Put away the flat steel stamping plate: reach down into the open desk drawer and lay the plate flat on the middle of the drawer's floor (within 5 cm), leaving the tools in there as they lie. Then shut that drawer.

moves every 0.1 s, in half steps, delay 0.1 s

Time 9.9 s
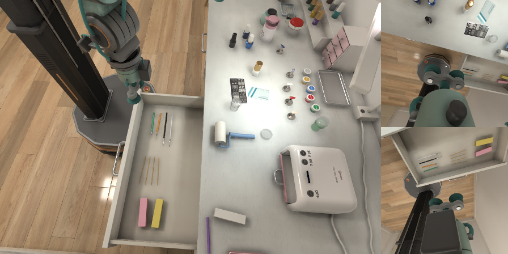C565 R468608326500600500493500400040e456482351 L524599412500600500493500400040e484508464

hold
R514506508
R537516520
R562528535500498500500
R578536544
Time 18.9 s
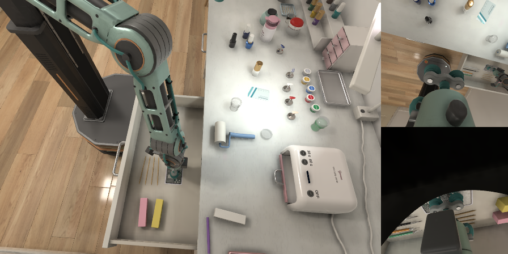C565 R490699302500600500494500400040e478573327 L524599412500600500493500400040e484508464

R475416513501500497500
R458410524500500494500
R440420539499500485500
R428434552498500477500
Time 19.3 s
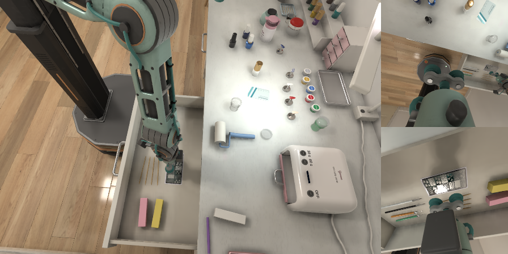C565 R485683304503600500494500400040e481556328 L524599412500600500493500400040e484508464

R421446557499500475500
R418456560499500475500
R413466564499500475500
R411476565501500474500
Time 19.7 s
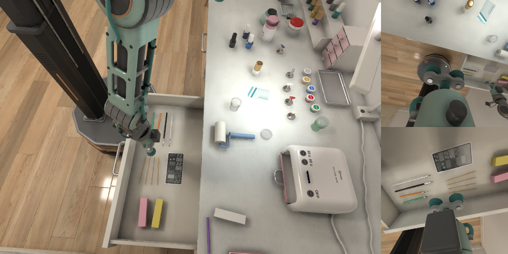C565 R469670316521598498494500400040e480545325 L524599412500600500493500400040e484508464

R408486564501500474500
R409496561500500477500
R421504552501500478500
R435508543501498478500
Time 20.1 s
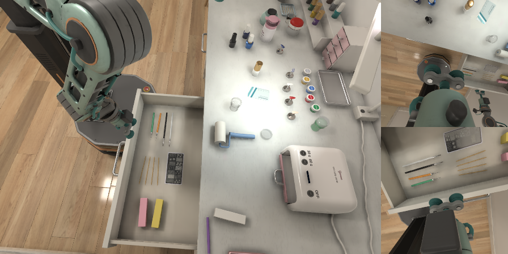C565 R450667330537593498494500400040e469557309 L524599412500600500493500400040e484508464

R443512536499498479500e342626417
R458532526498500477500e349620449
R476560517499500473500e370614484
R491576512498498471500e398598506
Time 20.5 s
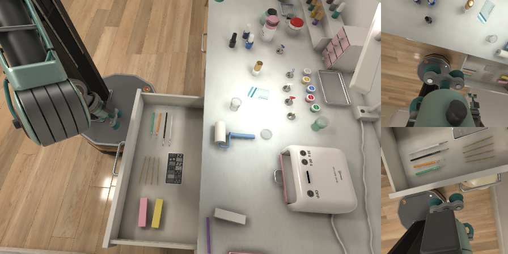C565 R438670338550587497493500400040e439583292 L524599412500600500493500400040e484508464

R506574504497498475500e426570512
R511558500500500483500e457542511
R506532500e481520507
Re494504502
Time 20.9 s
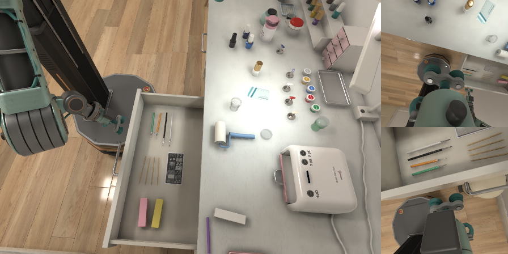C565 R438685340564577496493500400040e423599295 L524599412500600500493500400040e484508464

hold
hold
R519500499e499490492
R535498498e496480484
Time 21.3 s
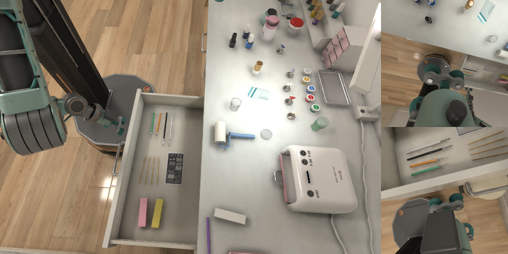C565 R438686340564577496493500400040e422599295 L524599412500600500493500400040e484508464

R544496497e503476486
R542494497
R545496496
R554496495499500498500
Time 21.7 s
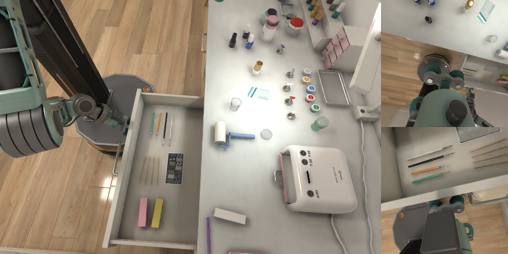C565 R445686339564577496493500400040e423595292 L524599412500600500493500400040e484508464

R566498495500500494500
R579500494500500487500
R593500493498498484500
R604500494498498482500
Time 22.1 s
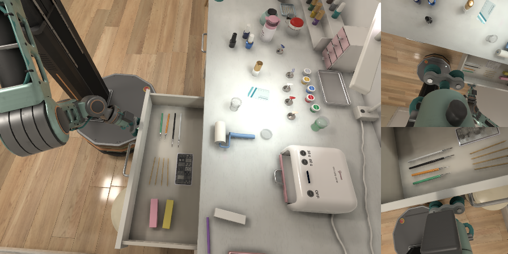C565 R457686338567574496493500400040e428593293 L524599412500600500493500400040e484508464

R617500493499500479500
R621502494499500479500
R623502493499500479500
R625502492499500479500
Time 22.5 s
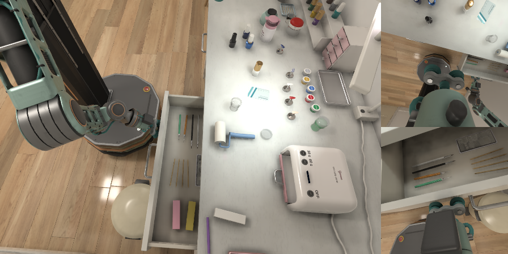C565 R478687337577564495493500400040e436594297 L524599412500600500493500400040e484508464

R625502492499500479500
R621502494499500479500e533514531
R613500495498500484500e529512528
R602498494498500490500e531504525
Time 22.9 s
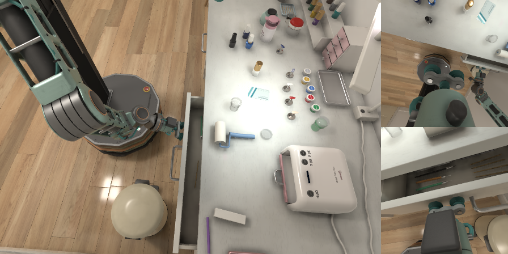C565 R504688335587550494493500400040e445598304 L524599412500600500493500400040e484508464

R588494495e528496519
R570494498
R552494498
R540494500
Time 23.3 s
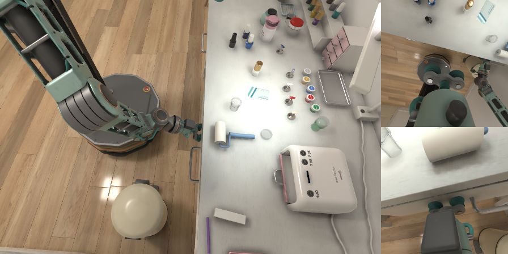C565 R518688334588547494493500400040e449598307 L524599412500600500493500400040e484508464

R525496499
R515496501
hold
hold
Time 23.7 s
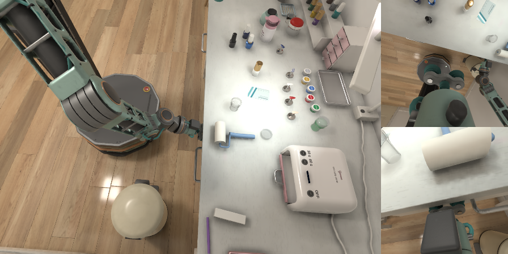C565 R521688334588547494493500400040e450597308 L524599412500600500493500400040e484508464

R480490503
R444484505
R414484508e468494471
R401482509e462502473
R404482505e465504479
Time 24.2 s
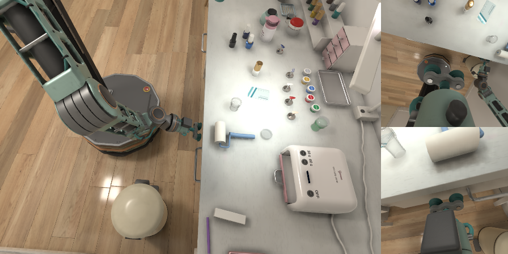C565 R512685335588547494493500400040e447596305 L524599413500600500493500400040e484508464

R422486503
R455494504 L501500502
R484498502499498498500
hold
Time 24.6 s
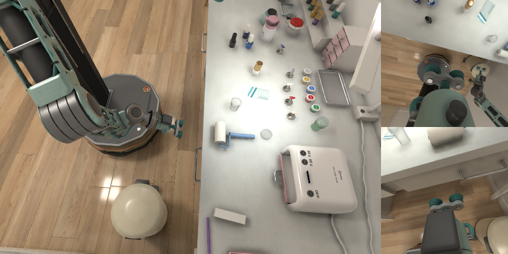C565 R496682336588547494493500400040e441597301 L524599412500600500492500400040e484508464

R498500501
hold
L500500500
hold
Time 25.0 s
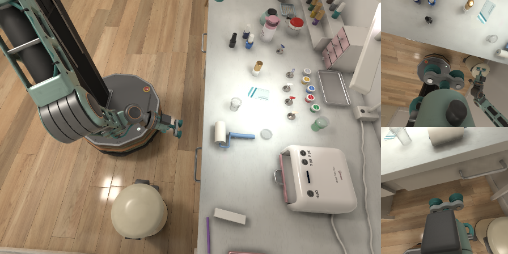C565 R495682336588547495494500400040e441597301 L524599412500600500493500400040e484508464

hold
hold
hold
hold
